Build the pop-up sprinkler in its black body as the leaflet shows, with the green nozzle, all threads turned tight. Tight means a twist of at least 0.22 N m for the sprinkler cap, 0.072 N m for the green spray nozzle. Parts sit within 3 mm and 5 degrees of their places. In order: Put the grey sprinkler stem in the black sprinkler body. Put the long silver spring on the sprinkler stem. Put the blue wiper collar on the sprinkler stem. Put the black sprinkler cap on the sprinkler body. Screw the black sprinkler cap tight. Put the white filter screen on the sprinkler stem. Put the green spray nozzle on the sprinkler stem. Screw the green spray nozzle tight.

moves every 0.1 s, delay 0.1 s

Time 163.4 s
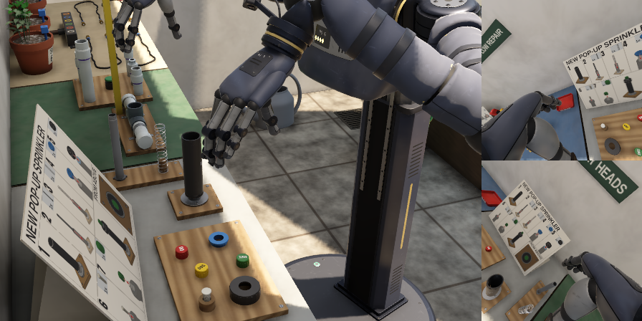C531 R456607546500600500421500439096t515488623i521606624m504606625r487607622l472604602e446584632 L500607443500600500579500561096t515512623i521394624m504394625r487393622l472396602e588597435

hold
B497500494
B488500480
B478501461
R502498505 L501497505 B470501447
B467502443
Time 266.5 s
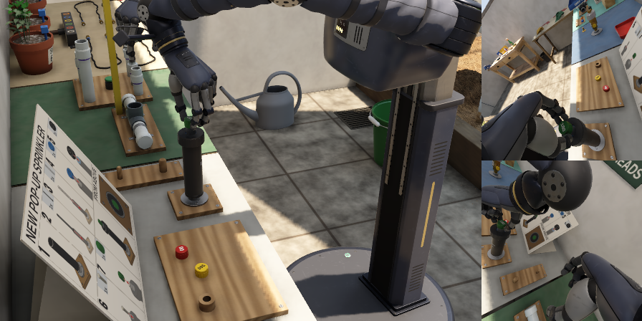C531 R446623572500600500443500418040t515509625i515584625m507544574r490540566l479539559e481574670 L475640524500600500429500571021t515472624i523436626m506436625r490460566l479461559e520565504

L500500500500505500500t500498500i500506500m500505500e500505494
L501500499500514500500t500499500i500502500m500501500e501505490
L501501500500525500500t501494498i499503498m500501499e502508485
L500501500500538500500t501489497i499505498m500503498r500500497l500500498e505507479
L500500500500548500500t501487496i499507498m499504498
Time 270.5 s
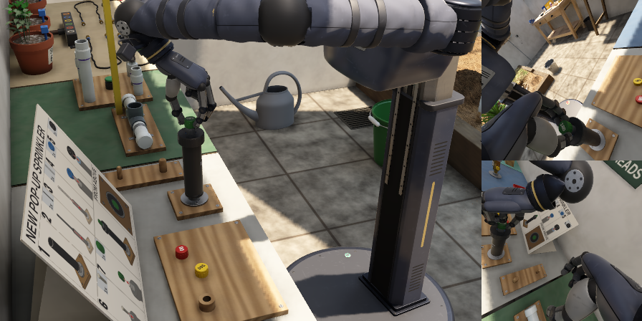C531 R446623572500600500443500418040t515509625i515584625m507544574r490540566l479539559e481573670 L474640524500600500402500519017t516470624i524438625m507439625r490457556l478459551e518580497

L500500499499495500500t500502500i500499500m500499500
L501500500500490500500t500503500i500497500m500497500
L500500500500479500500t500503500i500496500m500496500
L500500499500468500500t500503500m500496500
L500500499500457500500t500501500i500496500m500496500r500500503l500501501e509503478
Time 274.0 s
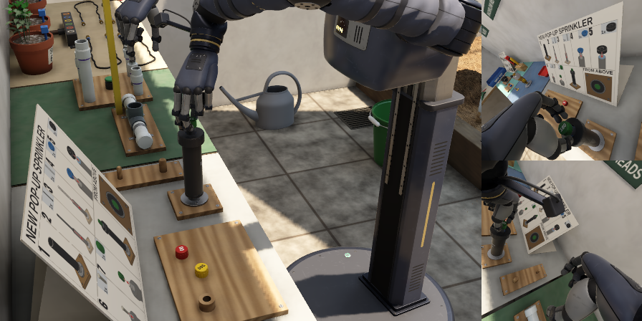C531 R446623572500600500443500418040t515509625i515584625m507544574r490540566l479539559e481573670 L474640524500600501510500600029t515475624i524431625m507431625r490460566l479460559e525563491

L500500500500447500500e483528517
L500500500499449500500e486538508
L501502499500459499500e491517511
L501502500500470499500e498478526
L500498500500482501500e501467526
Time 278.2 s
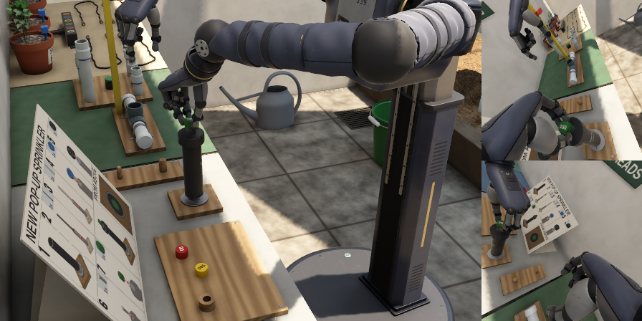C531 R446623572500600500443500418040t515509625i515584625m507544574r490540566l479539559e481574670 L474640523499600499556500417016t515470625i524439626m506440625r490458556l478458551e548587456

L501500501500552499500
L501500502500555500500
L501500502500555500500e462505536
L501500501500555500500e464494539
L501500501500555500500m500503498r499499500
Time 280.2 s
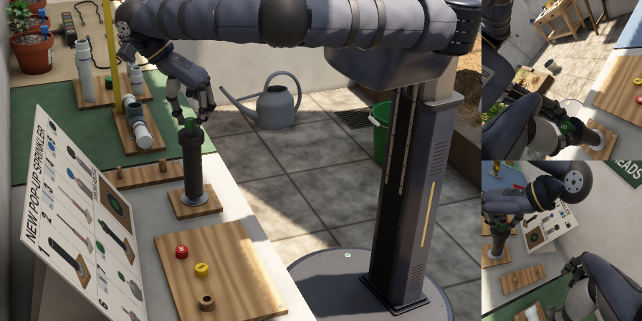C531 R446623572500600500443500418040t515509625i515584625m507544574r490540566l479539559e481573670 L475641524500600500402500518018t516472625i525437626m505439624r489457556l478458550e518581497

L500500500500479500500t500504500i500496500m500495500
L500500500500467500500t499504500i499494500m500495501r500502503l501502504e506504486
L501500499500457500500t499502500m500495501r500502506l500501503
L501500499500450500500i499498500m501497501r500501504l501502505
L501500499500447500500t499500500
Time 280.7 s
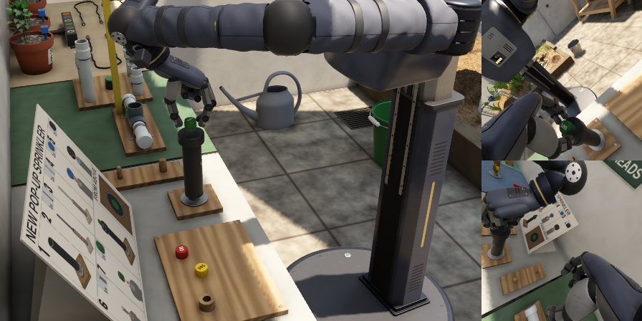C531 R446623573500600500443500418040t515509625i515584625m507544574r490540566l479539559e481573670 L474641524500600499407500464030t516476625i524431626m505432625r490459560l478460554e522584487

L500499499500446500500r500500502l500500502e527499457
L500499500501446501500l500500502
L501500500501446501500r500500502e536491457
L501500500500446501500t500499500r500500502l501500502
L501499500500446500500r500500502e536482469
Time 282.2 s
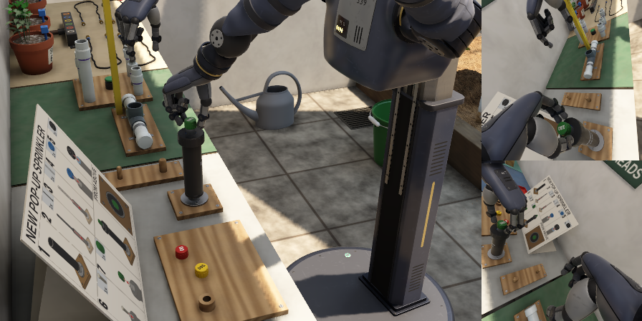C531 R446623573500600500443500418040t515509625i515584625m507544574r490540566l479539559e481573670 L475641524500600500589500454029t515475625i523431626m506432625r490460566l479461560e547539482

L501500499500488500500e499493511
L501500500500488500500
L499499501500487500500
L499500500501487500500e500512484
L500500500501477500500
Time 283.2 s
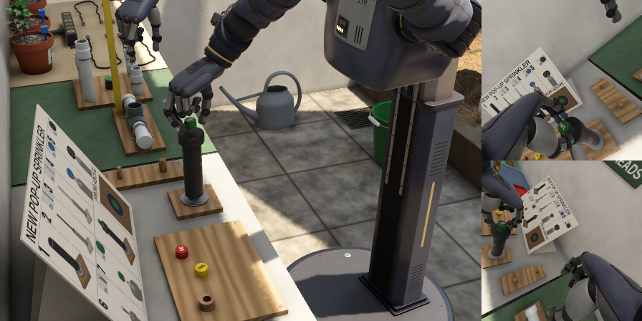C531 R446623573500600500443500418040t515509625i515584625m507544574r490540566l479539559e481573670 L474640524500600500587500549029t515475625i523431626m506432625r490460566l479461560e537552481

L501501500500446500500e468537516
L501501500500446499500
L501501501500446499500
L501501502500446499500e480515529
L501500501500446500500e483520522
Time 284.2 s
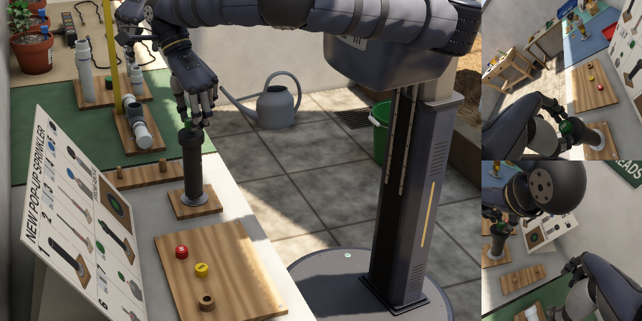C531 R446623572500600500443500418040t515509625i515584625m507544574r490540566l479539559e481573670 L475641524500600500432500573029t515475625i523431626m506432625r490460566l479461560e519566504

hold
hold
hold
hold
hold
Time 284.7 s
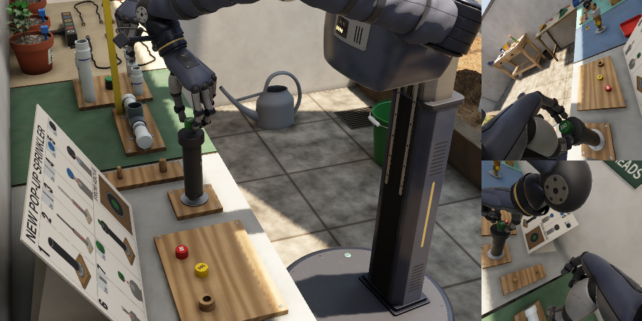C531 R446623572500600500443500418040t515509625i515584625m507544574r490540566l479539559e481573670 L474641524500600500426500568029t515475625i523431626m506432625r490460566l479461560e520564506

Lt500494500i500507500m500505500
hold
L500501499500502500500t500494500i500507500m500505500
L500500499500505500500t499499499i500503499m500505500e500503495
L500500500500514500500i500502499m500505500e501505490
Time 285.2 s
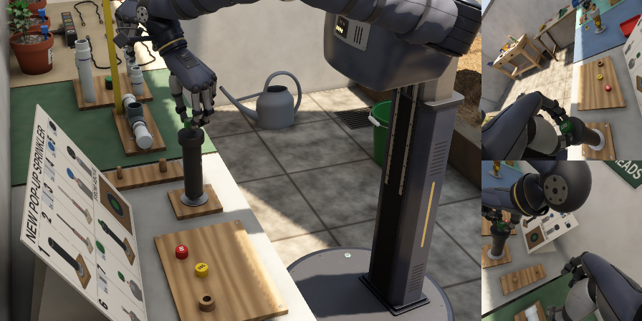C531 R446623572500600500443500418040t515509625i515584625m507544574r490540566l479539559e481573670 L475641524500600500428500569019t515471625i524436626m506437625r490460566l479461560e520564506

L501501500500524500500m500505500e502506484
L501500499500538500500t500496499i500504499m500501499e504510475
L499500500500549500500t501491498i499506498m500501498r500500498l500500499e508505472
L499500500500554500500t501488497i499507498m500503498r500500497l500500497
L499499500500555501500t502488497i499507498l501500497e516491471
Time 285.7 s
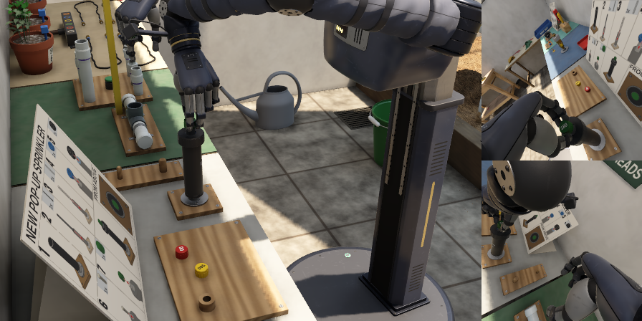C531 R446623572500600500443500418040t515509625i515584625m507544574r490540566l479539559e481573670 L475641524500600500483500599016t514470624i524437625m506439625r490460565l479461559e523566494

L500499500500555501500i499508498m500505498r500500497
L499499501500555500500r500500497l501499498
L499499501500555500500l500500498e527493464
L499499501500555500500r500500497l500500498
L500500502500555500500e533501461
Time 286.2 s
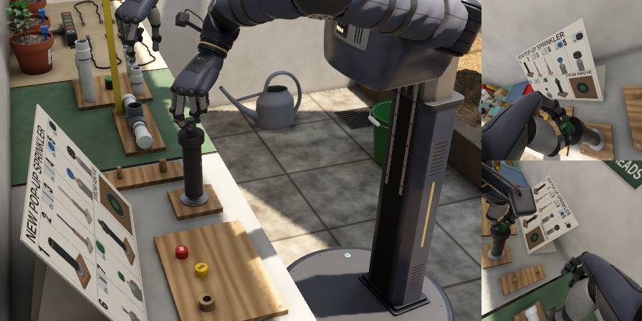C531 R446623572500600500443500418040t515509625i515584625m507544574r490540566l479539559e481573670 L475641523500600500575500566016t514469624i524437626m507439625r490460561l479460555e536563474

L500500502501554500500m499505498r500499497l500499498
L500499502501550500500e529506471
L501499502501546500500
L501500502500541500500t504490498r500499499l500499498
L501500502501537500500
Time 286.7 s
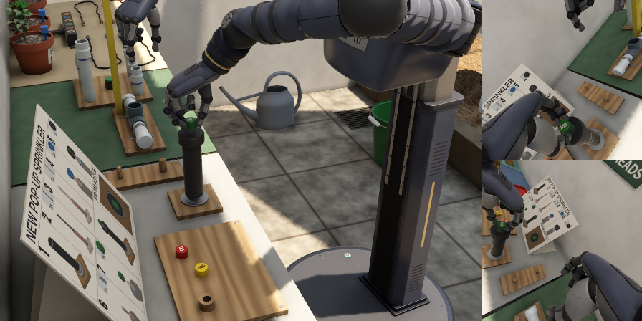C531 R446623572500600500443500418040t515509625i515584625m507544574r490540566l479539559e481573670 L474641523500600499598500480016t514469624i524437626m506440625r490459557l478459552e549566460

L501499502501534500500
L501499503501532500500t504489497r500499499
L501499503501533499500e498540490
L501500503501535499500e494554492
L502500502501537499500e491555498
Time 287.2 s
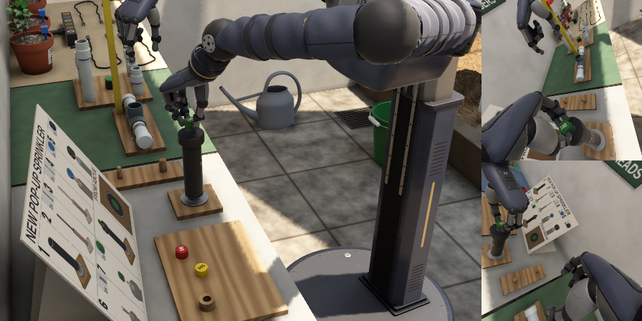C531 R446623572500600500443500418040t515509625i515584625m507544574r490540566l479539559e481573670 L474641523499600499568500427016t514470624i524438626m506440625r490458556l478458551e550581455

L502500502500543499500e480544510
L502500502500551498500
L502500502500555498500
L502500502500556499500
L503500502500556499500e462498540
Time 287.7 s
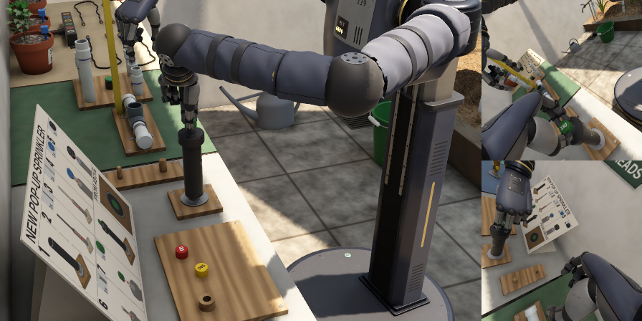C531 R446623572500600500443500418040t515509625i515584625m507544574r490540566l479539559e481574670 L474641523499600499488499401015t516470624i524438626m506441624r490458556l478458551e536596466

L503500501500556499500t499488496m501502499r499499500e464491543
L502500501500556499500
Re500501499 L502500501499556499500t496488497e472484545
L502499500499556499500e478473542
L502499499499555500500t494488497m500500501e484471536
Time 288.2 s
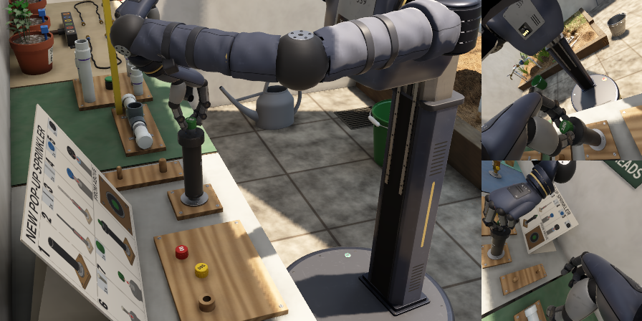C531 R446623572501600500443500418040t515509625i515584625m507544574r490540566l479539559e481573670 L474641524499600501409500458015t520470624i524438626m506443624r489457556l478458551e521588489

L502499498499546500500e490475527
L501499498499535500500e495481518
L500499498499520499500
hold
hold
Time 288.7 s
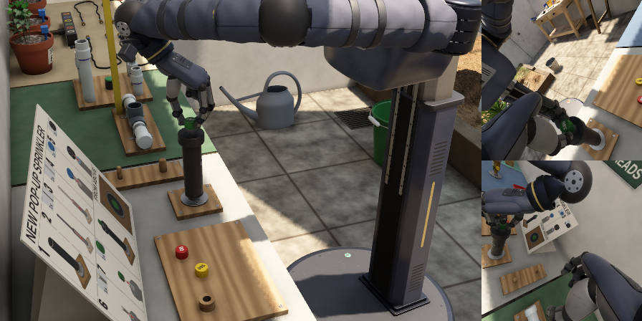C531 R446623573500600500443500418040t515509625i515584625m507544574r490540566l479539559e481573670 L474641524500600500402500519015t517470625i524437626m506441625r489457556l478458551e518581497

Lt496489496i499509497m500501498
Lt497491497i499507498m500501499
Lt499496499i499502499m500501500
L501498500t501500500i500499500m500500501
L501492499t501502500i500498500m500498500e501493500
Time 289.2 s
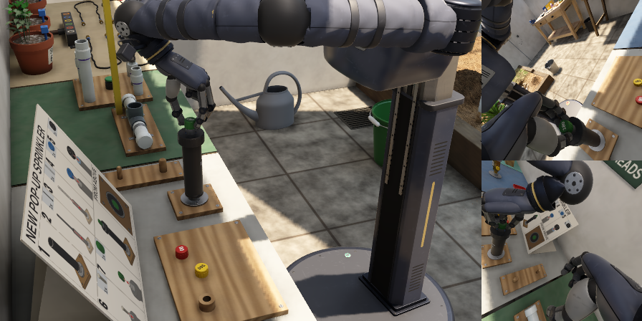C531 R446623572500600500443500418040t515509625i515584625m507544574r490540566l479539559e481573670 L475641524500600500402500519017t516471625i524436626m506441625r489457556l478458551e518581497

L501486498500499501500t500503500i500497500m500497500e503486499
L505478494500492501500t500503500i500495500m500496500e506482492
L510474488500483500500t499510500i500490500m500487500r500500503l500501501e511482482
L514476480501474500500t499517500i500484500m500480500r500500504l501502505e516485470
L518482474501467500500t499515500i500485500m500482500r500501504l501501504e523488460
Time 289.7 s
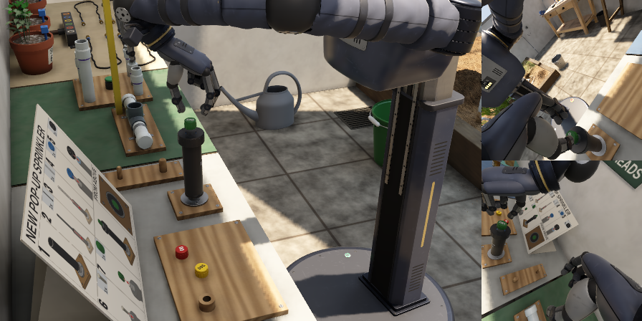C531 R446623573500600500443500418040t515509625i515584625m507544574r490540566l479539559e481573670 L478630519499600500400499497042t516482625i524425626m506426626r489457559l478460553e523572490

L520484470501463500500r501504505l500501503e529490455
L521484470500462499500r501503504l500500502e534492455
L521483471500462499500r500501503e538491457
L521484473500463500500r500500502l501500502e541490460
L519486475500467500500e541492466
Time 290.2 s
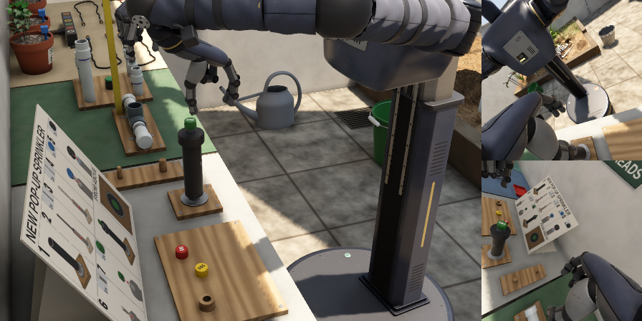C531 R446623572500600500443500418040t515509625i515584625m507544574r490540566l479539559e481573670 L488621503500600500425499434061t515491625i524415626m506416625r490460565l478460557e541567467

L516490478501471500500r500500502l500500502e536495473
L510499486501481500500r500499501l500500502
L504508493500491500500
L501508498
L500504500
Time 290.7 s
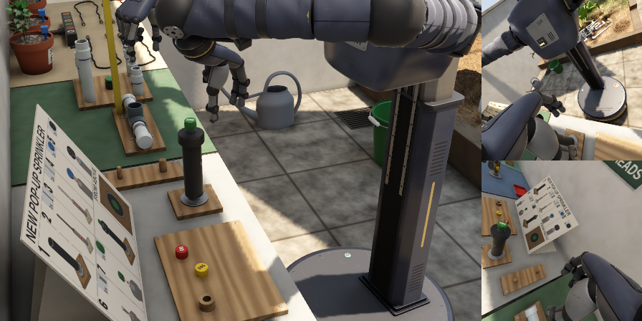C531 R446623572500600500443500418040t515509625i515584625m507544574r490540566l479539559e481573670 L493621496500600500448500414061t515491625i524415626m506416625r490460566l479461559e552567458

hold
L500500500500500500500
hold
hold
hold
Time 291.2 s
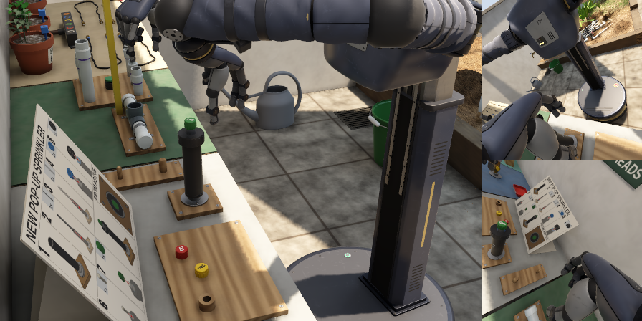C531 R446623572500600500443500418040t515509625i515584625m507544574r490540566l479539559e481573670 L493621497500600500448500414061t515491625i524415626m506416625r490460566l479461559e552567458

hold
hold
hold
hold
hold
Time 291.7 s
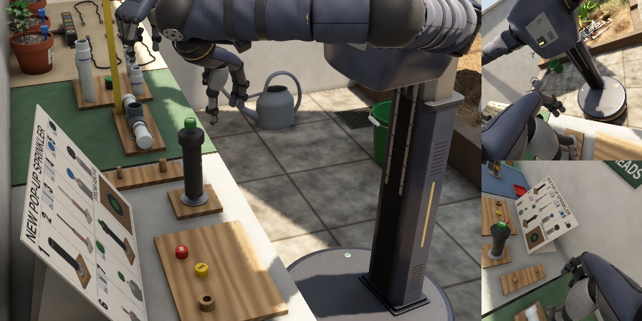C531 R446623572500600500443500418040t515509625i515584625m507544574r490540566l479539559e481573670 L493621497500600500448500415061t515491625i524415626m506416625r490460566l479461559e552567458

done
